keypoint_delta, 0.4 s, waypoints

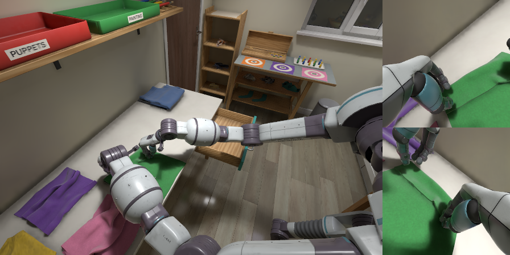R -204 820 639, -1 100 -1, -95 -1 31, 0, tips 20 53 153, 31 61 155, 8 60 154. L -351 778 500, 0 100 0, 83 0 -56, 23, tips 21 -36 153, 30 -80 154, 6 -80 155. Base. Camera 1649, 3 68 73, 100 -4 0

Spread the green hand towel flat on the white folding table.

R500500500t506537481i497474487m499488492 L501498500504500497496500502t500501500i500499500m500499500
